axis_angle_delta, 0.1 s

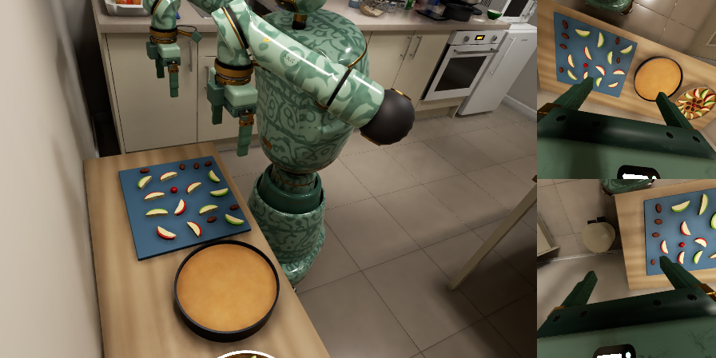R 463 -107 242, 0 0 -100, 0 100 0, 110. L 453 272 311, 0 0 -100, 0 100 0, 110. Base. Camera 730 792 704, -46 -60 -65, -85 50 14

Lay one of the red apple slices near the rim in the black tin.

right position: -0.1 -0.2 0.1
left position: 0.3 -0.4 -0.6; rotation: -0.07 -1.00 0.03 0.1; gripper: 10.1
base: 0.0 0.0 0.0
